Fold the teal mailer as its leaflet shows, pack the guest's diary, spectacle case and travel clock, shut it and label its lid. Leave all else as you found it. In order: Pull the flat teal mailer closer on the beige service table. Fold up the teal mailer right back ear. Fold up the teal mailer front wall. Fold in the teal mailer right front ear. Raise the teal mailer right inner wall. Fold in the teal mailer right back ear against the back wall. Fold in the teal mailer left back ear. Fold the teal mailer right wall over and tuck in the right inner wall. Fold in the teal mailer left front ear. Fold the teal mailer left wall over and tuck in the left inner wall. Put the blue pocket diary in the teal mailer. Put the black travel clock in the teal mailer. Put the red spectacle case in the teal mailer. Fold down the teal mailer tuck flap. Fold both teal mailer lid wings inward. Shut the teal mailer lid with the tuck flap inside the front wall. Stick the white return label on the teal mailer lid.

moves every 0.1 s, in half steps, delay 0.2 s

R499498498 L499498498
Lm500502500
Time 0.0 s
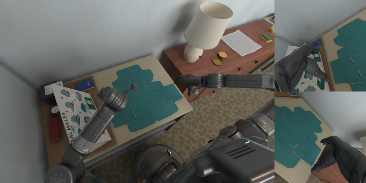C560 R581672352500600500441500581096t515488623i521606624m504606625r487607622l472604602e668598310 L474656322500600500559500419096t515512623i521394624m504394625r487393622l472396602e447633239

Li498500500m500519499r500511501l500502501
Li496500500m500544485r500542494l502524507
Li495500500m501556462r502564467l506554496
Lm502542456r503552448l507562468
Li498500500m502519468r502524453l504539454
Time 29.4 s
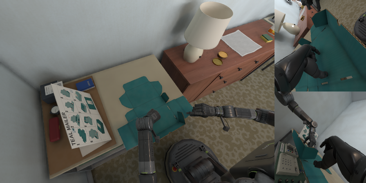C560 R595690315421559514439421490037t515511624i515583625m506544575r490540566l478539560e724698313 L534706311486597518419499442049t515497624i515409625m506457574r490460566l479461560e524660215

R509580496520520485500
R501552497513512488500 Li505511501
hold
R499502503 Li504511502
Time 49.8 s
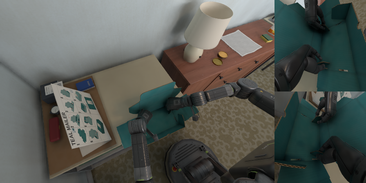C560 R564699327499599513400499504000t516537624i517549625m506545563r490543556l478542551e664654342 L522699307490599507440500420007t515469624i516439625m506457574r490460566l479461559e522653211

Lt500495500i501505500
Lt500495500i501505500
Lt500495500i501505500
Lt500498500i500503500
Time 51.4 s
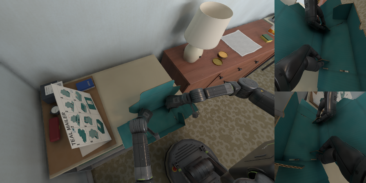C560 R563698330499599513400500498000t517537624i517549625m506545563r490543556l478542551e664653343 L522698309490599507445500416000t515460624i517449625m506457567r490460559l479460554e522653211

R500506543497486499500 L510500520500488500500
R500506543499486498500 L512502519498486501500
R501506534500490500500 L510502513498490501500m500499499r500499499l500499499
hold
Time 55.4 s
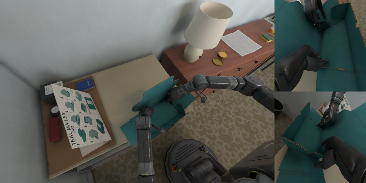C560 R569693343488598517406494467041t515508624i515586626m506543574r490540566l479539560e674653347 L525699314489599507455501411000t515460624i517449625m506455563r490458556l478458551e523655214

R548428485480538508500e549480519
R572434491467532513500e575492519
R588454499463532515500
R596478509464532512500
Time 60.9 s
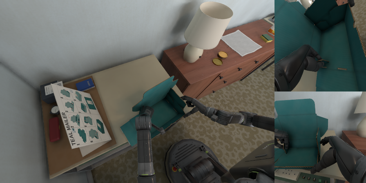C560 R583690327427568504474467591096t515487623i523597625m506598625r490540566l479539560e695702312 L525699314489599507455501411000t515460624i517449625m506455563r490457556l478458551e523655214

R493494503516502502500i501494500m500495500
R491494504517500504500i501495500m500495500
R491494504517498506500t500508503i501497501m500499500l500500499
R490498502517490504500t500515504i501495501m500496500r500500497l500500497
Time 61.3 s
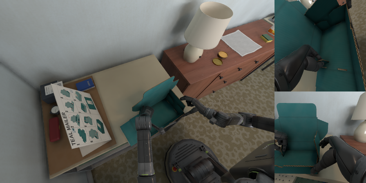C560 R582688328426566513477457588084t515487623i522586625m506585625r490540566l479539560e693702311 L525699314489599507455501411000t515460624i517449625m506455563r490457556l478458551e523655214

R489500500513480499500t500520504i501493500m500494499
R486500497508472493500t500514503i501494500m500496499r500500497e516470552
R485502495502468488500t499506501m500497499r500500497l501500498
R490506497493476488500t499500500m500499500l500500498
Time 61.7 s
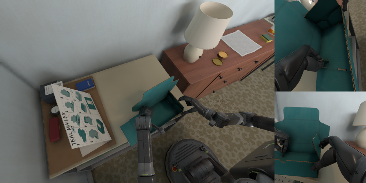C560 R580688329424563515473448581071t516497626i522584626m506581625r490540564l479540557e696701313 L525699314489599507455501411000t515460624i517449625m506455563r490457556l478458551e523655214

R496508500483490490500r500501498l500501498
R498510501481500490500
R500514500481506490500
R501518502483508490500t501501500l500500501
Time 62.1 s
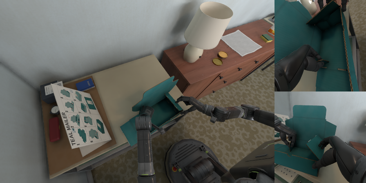C560 R578688327427569501457454578066t515500626i523583626m506579624r490540561l479540555e697695322 L525699314489599507455501411000t515460624i517449625m506455563r490457556l478458551e523655214

R499520503487506490500
R498520501492502490500
Rt500503500i500496499
Rt500504501m498495501r500501500l501500499
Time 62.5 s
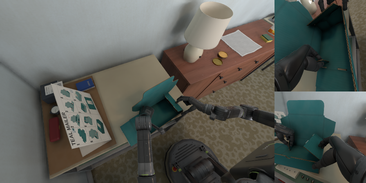C560 R579689327430572497459464584067t515500626i524581626m507581624r490541560l478540555e694695322 L525699314489599507455501411000t515460624i517449625m506455563r490457556l478458551e523655214

Rt500505501i499494500r500501499
Rt500498499i499494500m498494501
Rm499496500l500500499
Ri500496500
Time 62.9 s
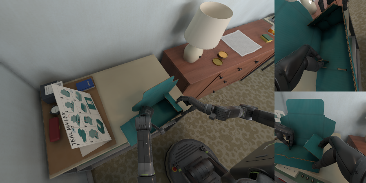C560 R579689327431572497459465584066t515500626i524581625m508582624r490541560l479540555e694695322 L525699314489599507455501411000t515460624i517449625m506455563r490457556l478458551e523655214

Rt500500499
hold
Rt500499499
Rm499497500
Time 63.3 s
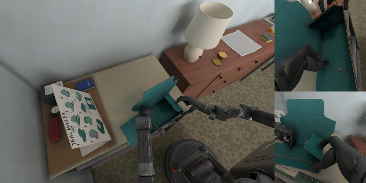C560 R579689327431572497459465584068t515497625i524580626m509582624r490542560l478540554e694695322 L525699314489599507455501411000t515460624i517449625m506455563r490457556l478458551e523655214

hold
hold
Rt500501500
hold
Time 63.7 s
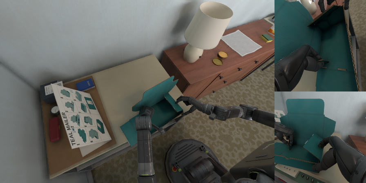C560 R579689327431572497459465584070t515496624i524580626m509582624r490542560l478540554e694695322 L525699314489599507455501411000t515460624i517449625m506455563r490457556l478458551e523655214

Rt500502500m499498500
Rt500503500
Rt501510501
Rt502517501
Rt502518501
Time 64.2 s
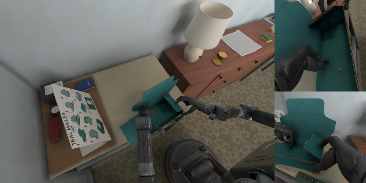C560 R579690327431573497459465584069t515498624i524580626m509582623r490542560l478540554e694695322 L525699314489599507455501411000t515460624i517449625m506455563r490457556l478458551e523655214

Rt501518500
Rt501517499
hold
Rt500512498
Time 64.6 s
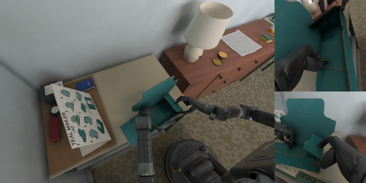C560 R579690327431573496459465584056t517511625i524581626m509583623r490542560l478540554e694695322 L525699314489599507455501411000t515460624i517449625m506455563r490457556l478458551e523655214

hold
hold
hold
R495514504505500485500t498497500
R493514503512500471500t497495501e464478523
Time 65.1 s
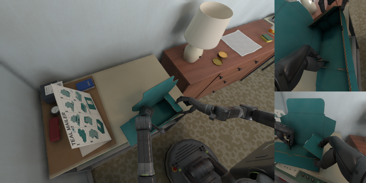C560 R579690327431573496458465584055t517512624i525582626m509584623r490542560l478540554e694695322 L525699314489599507455501411000t515460624i517449625m506455563r490457556l478458551e523655214

R492514501516500465500t496494501e454472525
R494516500516500465500i499496500m499498500e454474519
R494518500516500465500t498501500e454474514
R494518500518500465500t500505499i499497500
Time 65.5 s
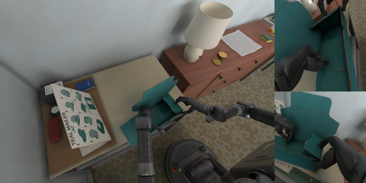C560 R578690327445583505453463580060t514506625i524580626m509582623r490542560l478540554e688692326 L525699314489599507455501411000t515460624i517449625m506455563r490457556l478458551e523655214

R496516500518500465500
R496516501515500468500
R499516503508500477500
L502516499
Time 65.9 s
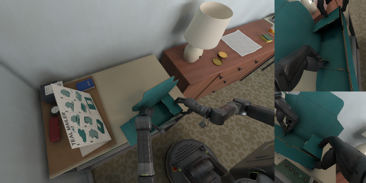C560 R578691326464592519445463575059t514507624i524580626m508583623r490542560l478540554e678686328 L525699314489599507455501411000t515460624i517449625m506455563r490457556l478458551e523655214

hold
Lt510462477
Rt499497500i499500500m500499500r500497503
Rt499494500i499500500m500499500r499500508
Rt499493500i500499500m500499500r499500508
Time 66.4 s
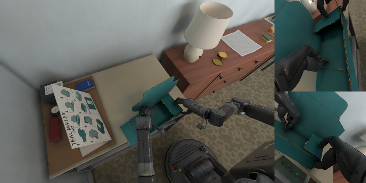C560 R578691326469593522443464574059t514508624i524581626m508583623r490542560l478540554e674684329 L525699314489599507455501411000t515460624i517449625m506455563r490457556l478458551e523655214

Ri500499500m500499500r498501509
Rt500499499r499502509
Rt500503499r499502509
Rt500504500r500503509
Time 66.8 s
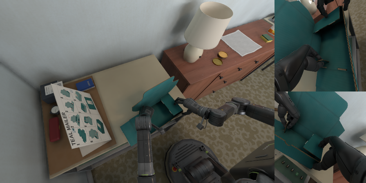C560 R578691326469593522443464574066t514501624i524581625m508583623r489541568l478540554e674684329 L525699314489599507455501411000t515460624i517449625m506455563r490457556l478458551e523655214

Rt500506500r500504509
Rt501509501r500505509
Rt501511501r500506509
Rt501511501r500507509
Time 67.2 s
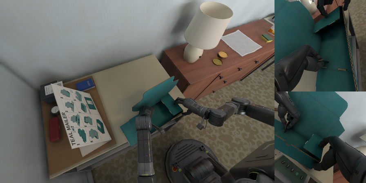C560 R578691326469593522443464574065t514503624i524582625m508584623r489543580l479540554e674684329 L525699314489599507455501411000t515460624i517449625m506455563r490457556l478458551e523655214

Rr499507509
Rt501504500r499508508
Rt500500499r500509508 L502514499t508470485i506528484
R500514504t500497499r500509507 L502504499t503489496i502510496
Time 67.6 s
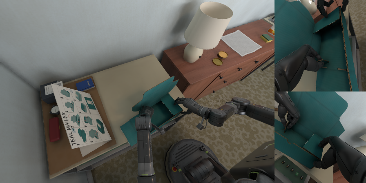C560 R578691326469593522443464573058t514510625i524582625m508584623r488551592l479540554e675684329 L525699314489599507455501411000t515460624i517449625m506455563r490457556l478458551e523655214

Rr500507506 L501496502t500501500i500499500
Rt500496500r500504505 L501494502t500501500i500499500
Rt500496501m500499501r500503505 L501490502t500501500i499499500
Rt500495501r500503504 L501462502t501501500i500498500
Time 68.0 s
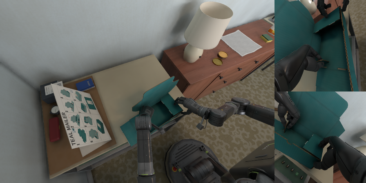C560 R578691326470593522443464574061t514507624i524581625m508584622r488562601l479540554e674684329 L525699314489599506455500411000t515461624i517448625m506455563r490457556l478458551e523655215

L505438502500502500500t500505500i499494500m500500502r500501501l500501501
L522444500503510492500t500507500i499491500m500499504r500500503
L540464499505518481500t500506500i499493500m500501505r500501504l501502505
Rt501505499r500503504 L549474498506524476500t500502500m500502507r500503504l501501504
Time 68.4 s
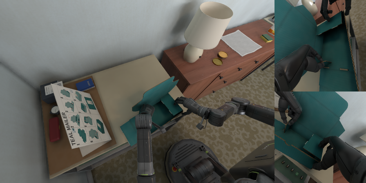C560 R578691326470593522443464574067t514501624i524581625m508583623r488566606l479540554e674684329 L525692314490599506455501411000t515464624i517445625m506455563r490457556l478459551e522653215

L551478503508524477500r500502506
Rt501506499r500503504 L558486515507522480500m500501504l500499503
Rt501508499r500503504 L566494530506520483500m500500502r500500504l500500503e505520533
Rt501509500r500503504 L569496537507520484500m500500502
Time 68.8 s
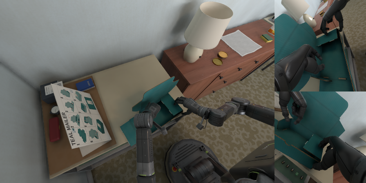C560 R578691326470593522443464574065t515502624i524581625m508583623r488568610l479540554e674684329 L535685314506599511442513419007t515469624i516438625m506456571r490460562l479460555e522654216

Rt501508500r500503504 L570498539507520484500m500500502
Rt500505501r500504503 L570498539507520484500r500500501l500500501
Rt500502502r500504503 L565498534507518486500
L541498522505510491500
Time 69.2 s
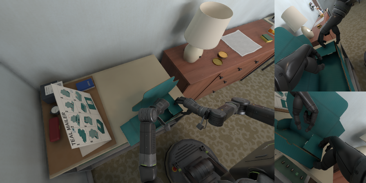C560 R578691326470593522443464574059t515508624i524582625m508584623r488572615l479540554e674684329 L551684321520597514433524430006t515469624i516438625m506457573r490460565l478460558e524659225

L514500507501504497500
Ll501501501
hold
hold
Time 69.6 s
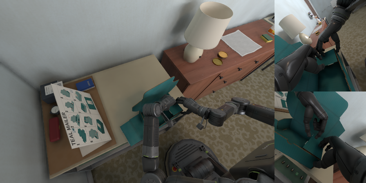C560 R578691326470593522443464574059t515508625i524581625m508584623r488576618l479540554e674684329 L560683325528595515429531437006t515468624i516438625m506457574r490460566l478460559e526663231

hold
L500500504
L500502504
hold
hold
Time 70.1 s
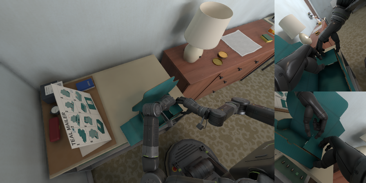C560 R578691326470593522443464574059t515508625i524581625m508584623r488576618l479540554e674684329 L560683325528595515429531437006t515468624i516438625m506457574r490460566l479461560e526663231

hold
L507504506t500495500i500505500
L512510508501500497500
L515512509i500505500
R501516504496502500500 L513514510501500497500t500496500i501505500
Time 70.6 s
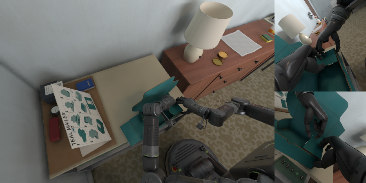C560 R578691326470593522443464574059t515508625i524581625m508584623r488576618l479540554e674684329 L561684326528595515429531437003t515466624i516440626m506457574r490460566l479461560e526664231

R503514503487502510500 L507526506505500496500t500496500i501505500
R504514505478500520500 L501538502508498493500t500496500i501505500
R504512505476500527500t500498498r500505503e546524492 L500540500509500490500t500496500i500504499
R504512505474500528500t501501497e548524491 L503534501511500489500
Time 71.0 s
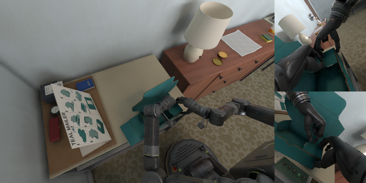C560 R578691326464592517446464576059t515509625i523581625m508584622r488576618l479540554e676686328 L563689327531593518430535438000t515461624i517446626m506457574r490460566l479461560e527667232

R504512505473500528500t501505497r500505503e548528485 L505532502512500487500t501491497i502512496m500500499r500500499l500500499
R504512505473500528500r500503501e546530481 L506532504513500484500t501486495i503517494m500500497r500500497l501500497
R504512505474502528500t500503500r500502501e543528478 L509530507515500483500t500495498i501508498
R504512505475502529500t499495501e542526476 L512528508515500483500t500497499i501505498m500500497r500500497l501500497
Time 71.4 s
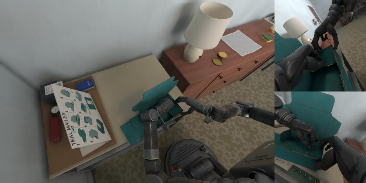C560 R578691326444583503453466581058t516509623i523580625m509584622r488582621l479540554e686691326 L563696328540588526434547441000t515458624i517448626m506457574r490460566l479461559e530672228

R504512505473500530500 L515524509515500483500m500500497r500500497l500500497
R504510505476500525500t498494501 L515520509513500484500t500496499i500501500m500500497l500499498
R501510504484500515500t498495501 L511512506509500490500t500497499i500498500m500499500r500499500l500499500e513516499
Lm500500502r500499502l500500502
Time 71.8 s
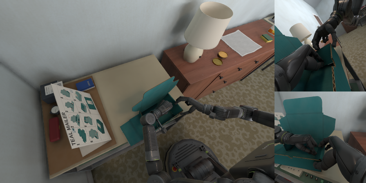C560 R578690326427567490461470587061t514506624i523580625m510584622r488583622l479540554e695696321 L566701330550579535441561447000t515461625i517451625m506457570r490460562l479461555e535680227

R500510500496500500500t499500501 Lt500496499i500499500m500500503r500499503l500500503
Rt500505501 Lt500496499m500500503
Rt500509500 Ll500500502
Rt501510499 Lm500500502r499500501
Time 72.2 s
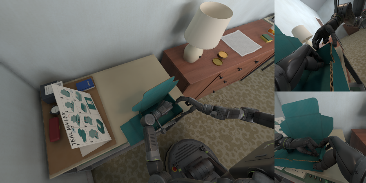C560 R578690326423563488463471588066t513501625i523580625m510584623r488583622l479540554e697698319 L567702330553576537443564449000t515462625i517450625m506456571r491459564l479461557e537682227

Lt500496499
Rt501505498 Li500498501
Rt500502499 Lt500497499
R498508501496500500500t500498499 L503500503r500500501
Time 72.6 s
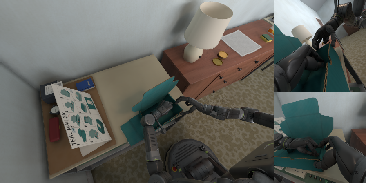C560 R578690326423563488463471588059t513509624i523580625m510585623r488583622l479540554e697698319 L567702330553576537443564449000t515462625i517451625m506456573r490459565l479461559e537682227

R498504501493500505500t499495500 L506500504t500494498i500502499m500500499r500500499
R498502501491500510500 L509500507t500493498m500500497r500500498l500500498
R498498501492500512500t498497502 L511498506t500495498i500501499r500500497
R499496498493498509500t498501502 L514496507t500497499i500497501m500500499r500500499
